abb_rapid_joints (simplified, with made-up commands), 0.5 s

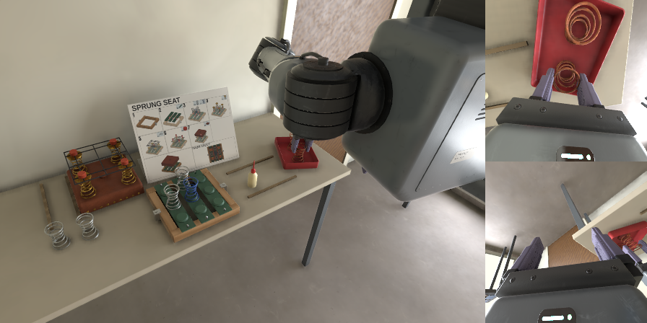R joints -41 9 -16 142 48 -77 -11, 251 -244 109, 34 0 -94, 33 94 12, 94. L joints 82 -10 -120 64 -57 -3 -23, 497 -79 69, 14 -3 -99, -17 -98 1, 46. Torso joints 636. Base. Camera -319 528 773, 71 -32 -62, -37 -93 5
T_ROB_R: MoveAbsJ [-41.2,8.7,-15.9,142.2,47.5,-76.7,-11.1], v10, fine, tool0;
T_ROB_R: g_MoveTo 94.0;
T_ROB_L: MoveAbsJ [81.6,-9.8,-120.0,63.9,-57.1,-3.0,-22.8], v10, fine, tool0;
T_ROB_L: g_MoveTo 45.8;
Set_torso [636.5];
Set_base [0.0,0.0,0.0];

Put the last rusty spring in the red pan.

T_ROB_R: MoveAbsJ [-41.2,8.6,-15.9,142.2,47.5,-76.7,-11.1], v10, fine, tool0;
T_ROB_L: MoveAbsJ [81.2,-9.9,-120.3,63.4,-56.7,-3.2,-23.0], v10, fine, tool0;
T_ROB_L: g_MoveTo 68.8;
Set_base [0.2,0.0,0.0];
